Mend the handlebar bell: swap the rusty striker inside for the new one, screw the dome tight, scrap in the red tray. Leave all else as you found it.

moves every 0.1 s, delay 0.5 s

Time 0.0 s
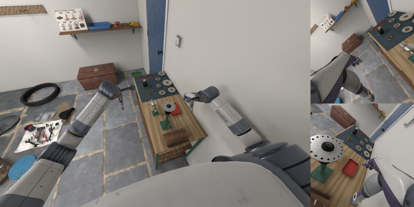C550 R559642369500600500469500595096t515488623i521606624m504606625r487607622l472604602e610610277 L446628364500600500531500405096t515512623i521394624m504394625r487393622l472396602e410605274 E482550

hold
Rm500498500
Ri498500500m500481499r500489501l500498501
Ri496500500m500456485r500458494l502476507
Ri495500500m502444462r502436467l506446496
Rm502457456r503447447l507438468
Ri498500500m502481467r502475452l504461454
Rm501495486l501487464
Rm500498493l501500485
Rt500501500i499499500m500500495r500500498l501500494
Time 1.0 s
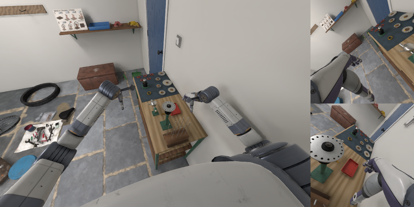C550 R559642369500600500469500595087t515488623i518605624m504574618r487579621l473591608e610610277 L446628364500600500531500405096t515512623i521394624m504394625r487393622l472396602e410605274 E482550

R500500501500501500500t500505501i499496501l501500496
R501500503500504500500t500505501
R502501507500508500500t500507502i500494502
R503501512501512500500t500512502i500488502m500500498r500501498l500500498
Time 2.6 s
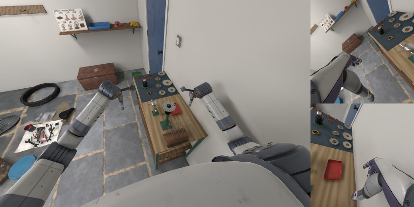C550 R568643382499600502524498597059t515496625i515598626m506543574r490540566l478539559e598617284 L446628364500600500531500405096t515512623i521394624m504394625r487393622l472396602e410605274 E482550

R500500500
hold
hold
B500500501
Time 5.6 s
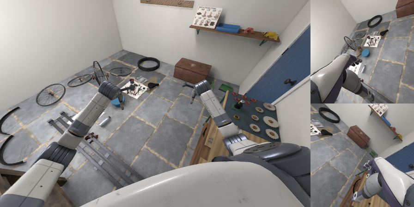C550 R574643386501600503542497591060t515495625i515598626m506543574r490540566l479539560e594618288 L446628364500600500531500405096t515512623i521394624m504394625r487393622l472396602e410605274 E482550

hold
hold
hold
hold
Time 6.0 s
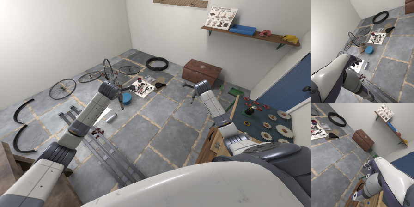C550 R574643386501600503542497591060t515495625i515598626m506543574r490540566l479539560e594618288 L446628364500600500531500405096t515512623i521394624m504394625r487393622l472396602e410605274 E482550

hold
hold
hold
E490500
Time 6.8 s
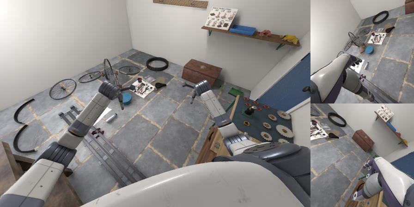C550 R574643386501600503542497591060t515495625i515598626m506543574r490540566l479539560e594618288 L446628364500600500531500405096t515512623i521394624m504394625r487393622l472396602e410605274 E482550

E380496
E396497
E428498
hold
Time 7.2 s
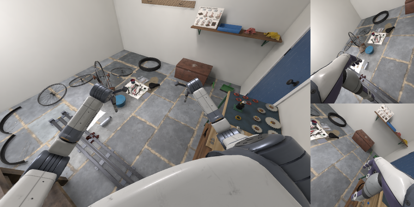C550 R555643394500600503531497595060t515495625i515598626m506543574r490540566l479539560e586618298 L430628357500600500542500409096t515512623i521394624m504394625r487393622l472396602e405605262 E475550

hold
hold
hold
hold
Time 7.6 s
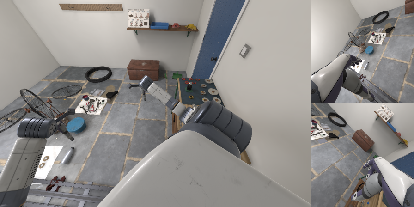C549 R471643399498600503481497598060t515495625i515598626m506543574r490540566l479539560e544618330 L379628307500600500580500440096t515512623i521394624m504394625r487393622l472396602e402605212 E447549

hold
hold
R500502500 L500502500
R500506500e500506500 L500506500e500506500
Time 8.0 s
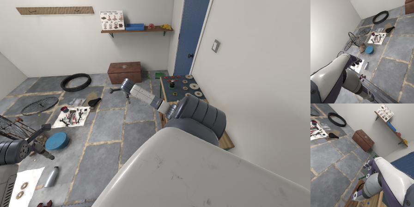C549 R449643394498600503468497595060t515495625i515598626m506543574r490540566l479539560e530618335 L370628290500600500588500452096t515512623i521394624m504394625r487393622l472396602e406605199 E439549

R500513500e500513500 L500513500e500513500
R500519500e500520500 L500519500e500519500
R500524500e500522499 L500524500e500522500
R500527500e501523499 L500527500e501524499
R500527500e500523499 L500527500e501524500
R500523500e500522500 L500523500e501523500
R500521500e500522500 L500521500e500522501
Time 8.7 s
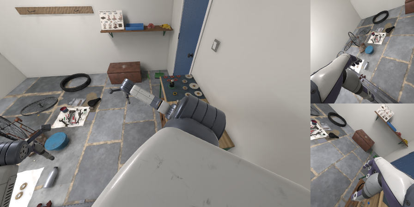C549 R448643394498600503468497595060t515495625i515598626m506543574r490540566l479539560e530618335 L370629290500600500588500452096t515512623i521394624m504394625r487393622l472396602e406606199 E439549

R500521500e500522500 L500521500e500522500
R500521500e500522500 L500521500e500521500
R500521500e500521500 L500520500e499521500
R500521500e500522500 L500521500e499521500
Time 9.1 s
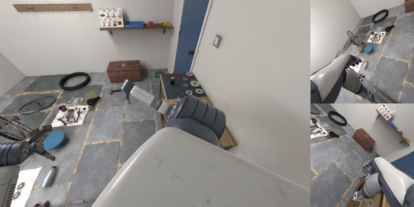C549 R448645394498600503468497595060t515495625i515598626m506543574r490540566l479539560e531618335 L370630290500600500588500452096t515512623i521394624m504394625r487393622l472396602e406606199 E439549

R500521500e500522500 L500521500e500522501
R500522500e500522500 L500523500e500522500
R500521500e500522500 L500522500e500522500
R500523500e500522500 L500522500e500522500
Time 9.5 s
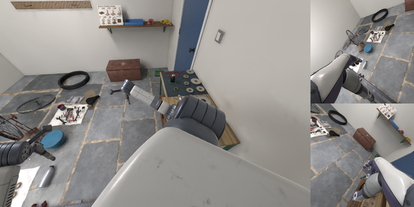C549 R448645394498600503468497595060t515495625i515598626m506543574r490540566l479539560e530618335 L370630290500600500588500452096t515512623i521394624m504394625r487393622l472396602e406606199 E439549

R500522500e500522500 L500521500e500522501
R500521500e500522501 L500521500e500522501
R500518500e499522502 L500519500e499521501
R500513500e499518502 L500513500e498517501
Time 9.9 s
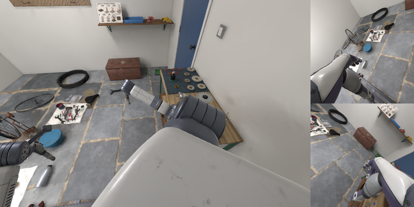C549 R448645394498600503468497595060t515495625i515598626m506543574r490540566l479539560e530618335 L370630290500600500588500452096t515512623i521394624m504394625r487393622l472396602e406606199 E439549

L500506500
hold
R500500500 L500500500
hold
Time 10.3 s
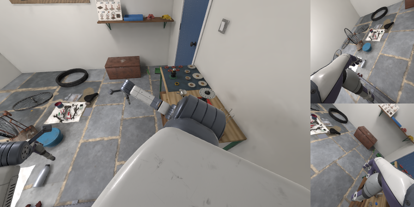C549 R448645394498600503468497595060t515495625i515598626m506543574r490540566l479539560e530618335 L370630290500600500588500452096t515512623i521394624m504394625r487393622l472396602e406606199 E439549

hold
hold
R502498504498501502500t500504500i500496500 L500501500
R506493508495502504500
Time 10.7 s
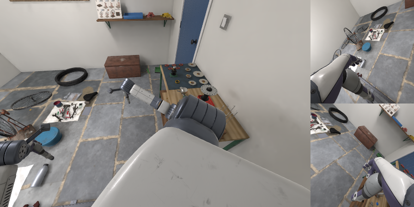C549 R448643394498600503468497595060t515495625i515598626m506543574r490540566l479539560e530618335 L370628290500600500588500452096t515512623i521394624m504394625r487393622l472396602e406605199 E439549

R512487515492503508500t500504500i500496500
R518482522489505512500t499504500i500496500
R528479528488508517500t499504500i500496500
R536476532489511521500t500504500i500496500
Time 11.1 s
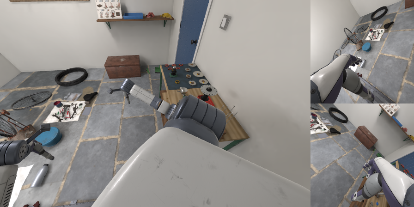C549 R448643394498600503468497595060t515495625i515598626m506543574r490540566l479539560e530618335 L370629290500600500588500452096t515512623i521394624m504394625r487393622l472396602e406605199 E439549

R544480532493515524500t501518500i501482500m500500498r500500498l500500498
R548484529498518526500t500505500i500494500m501500500r500500499l501500500
R553490525504522526500t500497500i500503500m500500501r500500501
R555493521509524523500m500500501r500500501l500500501
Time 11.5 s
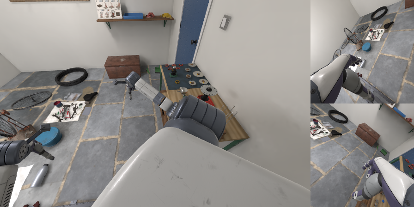C549 R453637400485598491474505596052t515501625i515592626m506543574r490540566l479539560e532617337 L370629290500600500588500452096t515512623i521394624m504394625r487393622l472396602e406606199 E439549

R556498517513527519500
R556501514515529516500
R554503510516531511500
R553503508516532508500
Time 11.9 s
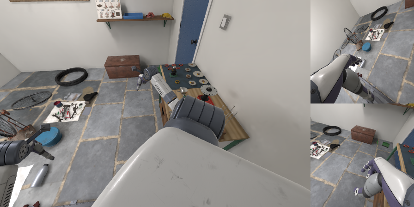C549 R470629412450586491493506600035t515512625i515581626m506543573r490540565l479539559e541618333 L370629290500600500588500452096t515512623i521394624m504394625r487393622l472396602e406606199 E439549

R550504506515533504500
R548505504513535500500
R544505502509536497500
R542505500505536495500e418495492
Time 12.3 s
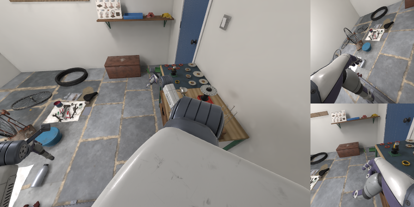C549 R492627421433569527530491595048t515503625i515590626m506543574r490540566l478539560e544628314 L370629290500600500588500452096t515512623i521394624m504394625r487393622l472396602e406606199 E439549

R538505499500536494500e433489504
R534504498496535493500e453488513
R532501498493535494500e465486523
R530499497490534495500e468482531
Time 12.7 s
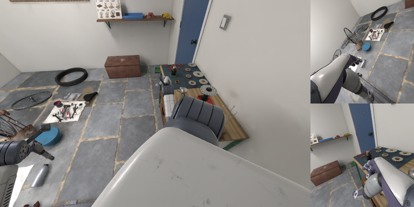C549 R514628424453557567569477568049t515503625i515590626m506543574r490540566l478539560e527635298 L370629290500600500588500452096t515512623i521394624m504394625r487393622l472396602e406606199 E439549

R527497497487533498500e470478538
R525496496485532501500
R523495496483531504500
R522495495482530506500
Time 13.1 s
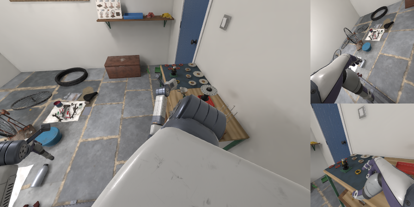C549 R532631424494560580591471529049t515503625i515590626m506543574r490540566l478539560e502632298 L370628290500600500588500452096t515512623i521394624m504394625r487393622l472396602e406605199 E439549

R519495495482528510500
R517495494483526513500
R516494493483525516500
R516495492484524518500e508455549
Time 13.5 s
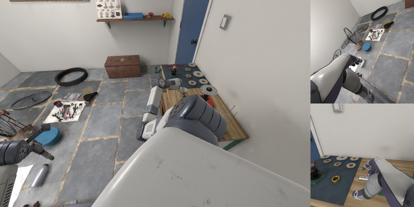C549 R544631421527573563596472492049t515503625i515590626m506543574r490540566l478539560e491624311 L370628290500600500588500452096t515512623i521394624m504394625r487393622l472396602e406605199 E439549

R516495492486523520500e514454546
R516497492489522520500e521459540
R514497492491519517500
R511498493494515514500
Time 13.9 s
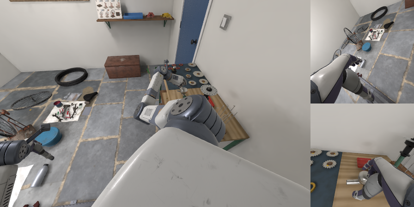C549 R552630418533589531590480462049t515503625i515590626m506543574r490540566l478539560e488611332 L370628290500600500588500452096t515512623i521394624m504394625r487393622l472396602e406605199 E439549

R508498495496511510500
R505499497498507507500e510485511
Re503490506
R501500500
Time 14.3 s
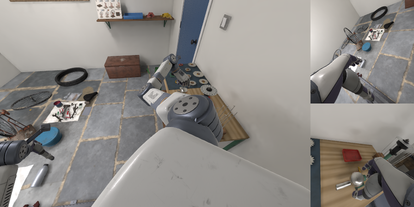C549 R558629413513599506578494437049t515503625i515590626m506543574r490540566l478539560e493594350 L370629290500600500588500452096t515512623i521394624m504394625r487393622l472396602e406605199 E439549

hold
hold
hold
R500503500t500502500i500498500
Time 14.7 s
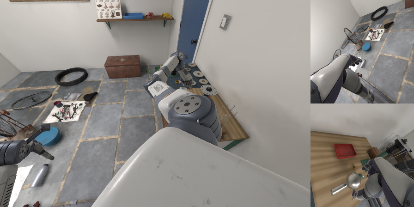C549 R560628411500600500569500427049t515503625i515590626m506543574r490540566l478539560e500586357 L370628290500600500588500452096t515512623i521394624m504394625r487393622l472396602e406606199 E439549

R500507500t500505500i500495500m500500499r500500499l501500499
R500513500t500502500i500499500m500500501r500499500l501500500
R500518501t500508500i500492500m500500499r500500499l500500499
R501520501t500498500i500501500m500500501r500500501l500500501
R501520501t500507500i500493500m500500498r500501499l500500499
R501515500t500502499i500497499m500500501r500500501l500500501
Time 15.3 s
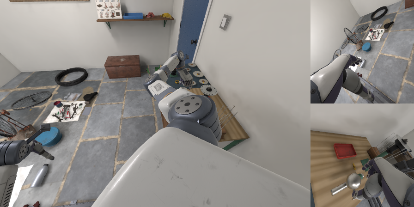C549 R560629411500600500569500427048t515503625i515590626m506543574r490540566l478539560e501585358 L370629290500600500588500452096t515512623i521394624m504394625r487393622l472396602e406606199 E439549

R500510500500499500500t500509499i500492499
R500504500500494500500t500501500i500498500m500500501
R499502500500488500500t500511499i501488499m500500498r500500498l501500498
R499501501500479500500t501522497i503477496m500500497r500500497
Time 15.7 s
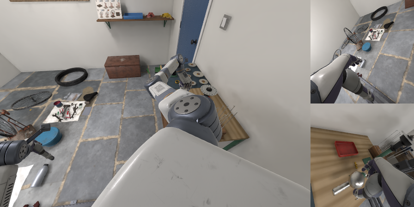C549 R560635411500600500569500427040t515509625i515583626m506543574r490540566l479539559e502587357 L370629290500600500588500452096t515512623i521394624m504394625r487393622l472396602e406606199 E439549

R500501501500470500500t500526495i503473494m500500497
R500501501500460500500t498528494i504469493m500500497r500500497l501500497e473521476
R500500501500454500500t497528494i505469493m500500497r500500497
R499501501500451500500m500500497
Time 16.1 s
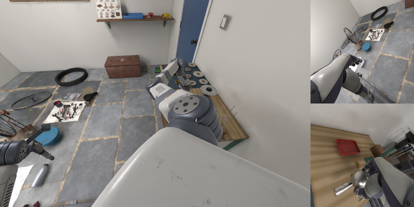C549 R561639412500600500571500429035t516512624i515581625m506543575r490540566l478539560e502589356 L370628290500600500588500452096t515512623i521394624m504394625r487393622l472396602e406606199 E439549

R499501501500450499500t498521496i504476496l500500499
R500501500500451499500t502507499i499492499m500500501r500500501l500500501
R500501500500451500500t504500500i498500500m500500502
R500501500500451500500e508520484
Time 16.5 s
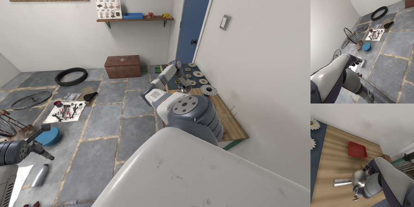C549 R561640412499600500592501461032t519514624i513580625m506543571r490540563l479539557e495596350 L370629290500600500588500452096t515512623i521394624m504394625r487393622l472396602e406606199 E439549

R500500500500451500500t502501500
R500500500500456500500t498503500i502498500m500500504r500500504l500500503
R500500501501463500500t498505500i502496500m500500503r500500502l500500502
R500500501501478500500t499502500i500498500m500500501r500501500l500500501
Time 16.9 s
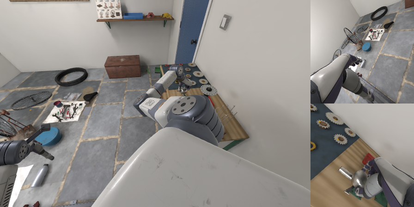C549 R560639412500600500596500528033t514514624i515580625m506543568r490540561l479539555e488604339 L370628290500600500588500452096t515512623i521394624m504394625r487393622l472396602e406605199 E439549

R500500500500496501500t501499500i499502500m500500497r500500498l500500498
R499501500500519501500t501497500i499504500r500500498
R499501500500538501500t501496500i499504500
R498500501500551500500e472476510
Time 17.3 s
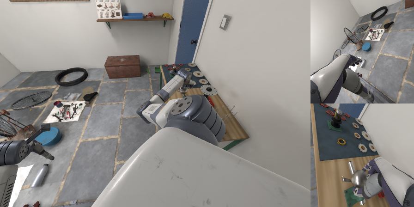C549 R561640411500600499560500580035t518512624i513582625m506543571r490540563l479539557e493612334 L370629290500600500588500452096t515512623i521394624m504394625r487393622l472396602e406606199 E439549

R499499501499557499500t499498500i501501500m500500502r500500501l500500501
R500499501499559499500t498499500m500500503r500500502l500500502
R501499501500559499500t498500500m500500503
R501499501500559499500m500500502r500500502l501500502
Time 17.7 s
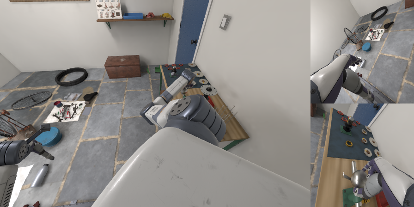C549 R561640411500600500553500585037t517511624i513583625m506543571r490540563l479539557e495613334 L370628290500600500588500452096t515512623i521394624m504394625r487393622l472396602e406606199 E439549

R501499500499558499500t499505500i501495500m500500502
R501499500499555499500
R501499500499549499500i501495500
R500499500500532500500t500499500i500499500
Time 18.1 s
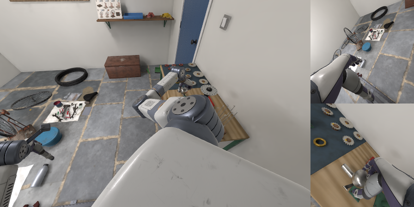C549 R560640412499600500596501528041t517508624i514586625m506543572r491540564l478539557e487603340 L370629290500600500588500452096t515512623i521394624m504394625r487393622l472396602e406606199 E439549

R500499500500512500500t500507500i500492500m500500499
R499500500500485500500t502519498i502481498m500500497r500500498l500500498
R499500500500463501500t503529494i503471494r500500497l500500497
R499500500500448501500t502527495i503473495m500500497l501500497
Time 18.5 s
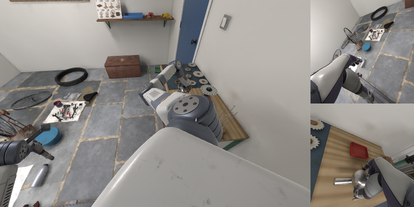C549 R560640412500600500587500450037t515511624i515583625m506543574r491540565l479539559e496592352 L370628290500600500588500452096t515512623i521394624m504394625r487393622l472396602e406605199 E439549

R499500500500442500500t500525495m500500497r500500497l501501497
R500500500501440499500t499519497i502478496m500500497r500500497
R500500500501441500500t499513498i501484498m500500497l500500498
R500500500501443500500t499509499i501489499m500500497r499500497l500500498
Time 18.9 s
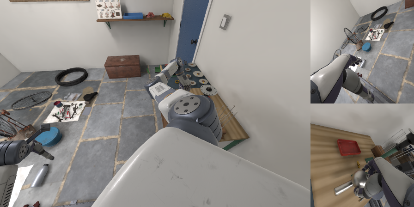C549 R560640412500600500575500434034t515513625i515580626m506543574r491540565l479539559e500589355 L370628290500600500588500452096t515512623i521394624m504394625r487393622l472396602e405606199 E439549

R500500500501444499500t499505499i501492499m500500497l500500498
R500500500501445499500t499505500i501493500m500500497r499501498
R500500500500448500500t499504500i501494500m500501498l500501499
R500500500500465500500t500502500i500497500m500500501r500501500l500500501
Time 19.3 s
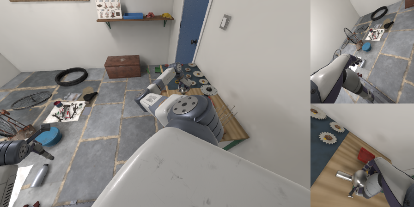C549 R560640412499600500600501503032t516514625i515581626m506543570r491540561l480540555e488600343 L370628290500600500588500452096t515512623i521394624m504394625r487393622l472396602e406605199 E439549

R500500500500486500500t501500500i500501500r500499501
R500500500500513501500t501498500i500503500r500499501
R500500500500535501500t500496500i500505500
R499500500500548500500t500497500
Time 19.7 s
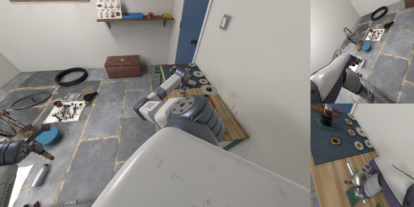C549 R560640412500600500569500572034t515513624i515581625m506543566r490540559l479540553e489608336 L370628290500600500588500452096t515512623i521394624m504394625r487393622l472396602e406605199 E439549

R499500500500553499500t500497500i500502500m500500502r500500502l501500501e479475511
R500499501500555499500t500499500m500500505r500501504l501499503
R501499501500557499500m500500506l500499504
R501499501499557499500r500501503
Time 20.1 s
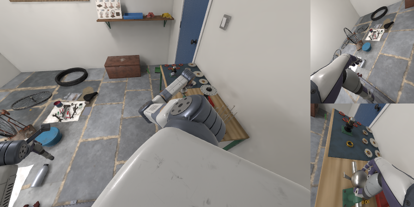C549 R560640412500600500550500586037t515511625i515582626m506543567r490539559l478540554e493611335 L370628290500600500588500452096t515512623i521394624m504394625r487393622l472396602e406606199 E439549

R501499501499558499500m500500503r500500504l500500503
R501499500499556499500t499504500i500496500r500500503
R501499500500553499500
R501499500500540500500i500496500
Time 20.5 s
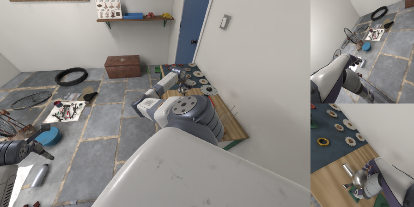C549 R560640411499600500594501534041t516508625i515586626m506543569r490539561l479539555e485601340 L370629290500600500588500452096t515512623i521394624m504394625r487393622l472396602e406606199 E439549

R501499500500521500500t500503500i500501500
R500500499500495501500t500499500i500500499
R499500500500471501500t501506499i501492499m500500499r500500499l500500499
R499500500500453500500t501517498i501481498m500500497r500500497l501501498
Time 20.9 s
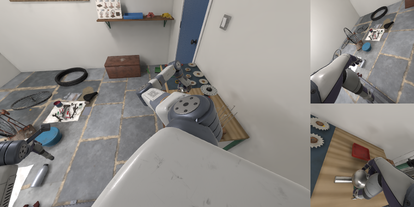C549 R560640412500600500591500458041t515508625i515585626m506543574r490540566l478539559e493592351 L370628290500600500588500452096t515512623i521394624m504394625r487393622l472396602e406606199 E439549

R499500500500444500500t502528495i503471495l501500497
R500500500500441500500m500500497r500500497l501501497e467522467
R500500500501443499500t501524495i503474495m500500497r500500497
R499500500501445499500t501518497i502480497m500500497r500500497l501500498
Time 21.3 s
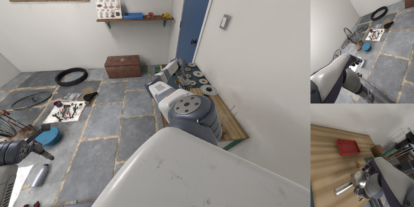C549 R560640412500600500572500431037t515511625i515583625m506543574r490540566l479539559e500587356 L370628290500600500588500452096t515512623i521394624m504394625r487393622l472396602e405606199 E439549

R499500500501445499500t500514498i501484498m500500497r500500497l500500498
R500500500500446500500t500510499i501488499m500500497r500500497l500500498e511522487
R500500500500448500500t500507499i501490499m500500497l500500498
R500500500500454500500t500506500i501491500m500500497r500501498l500501498
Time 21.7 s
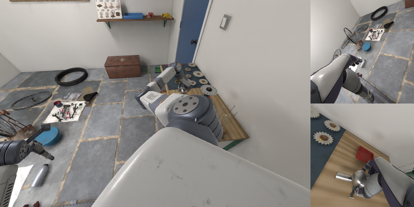C549 R560640412499600499600501495032t515514624i515580625m506543571r490540563l479539557e488597345 L370628290500600500588500452096t515512623i521394624m504394625r487393622l472396602e406605199 E439549

R500499500501472500500m500501498
Rt500509499i501490499
Rt500512499i501488499m500501499r499501499l500501499
Rt500513498i501487498m500501499
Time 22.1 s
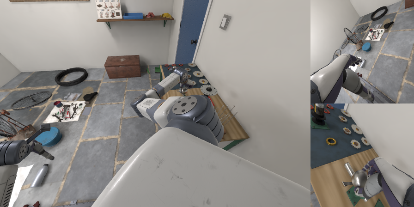C549 R560640412500600500576500565033t515514624i515581625m506543567r490540560l479540554e486604338 L370629290500600500588500452096t515512623i521394624m504394625r487393622l472396602e406606199 E439549

Rt500511499i501489499
R500500500t500505500i500495500
R500500499500502500500t500499500i500501500m500499501r501499501l500499501
R500501499500515500500t500497500i500503500
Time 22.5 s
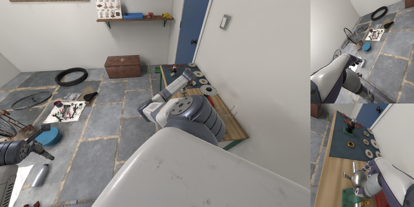C549 R560640412500600500543500590034t515513625i515580626m506544564r490541558l479541552e492610336 L370629290500600500588500452096t515512623i521394624m504394625r487393622l472396602e406606199 E439549

R500501499499533500500t500495500i500504500
R499501500499546500500
R499499501500552499500i500502500
R499499501500554499500t500499500m500500502r500500502l501500501e490477514
R500499501500554499500m500500505
